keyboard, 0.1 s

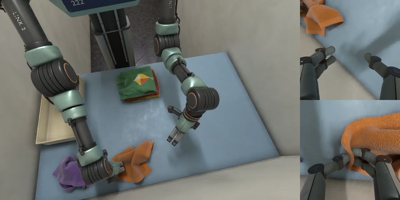R -161 743 -39, 5 100 -6, 92 -3 39, 1, tips 0 -8 140, 12 10 143, -12 11 143. L 115 607 108, -17 95 -26, 60 31 74, 61, tips 0 39 146, 12 -38 147, -12 -38 147. Base. Camera 760, 0 92 40, 100 0 0

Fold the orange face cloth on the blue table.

R> x1 thumb 0 2 -1 index 0 -2 -1 middle 0 -2 -1
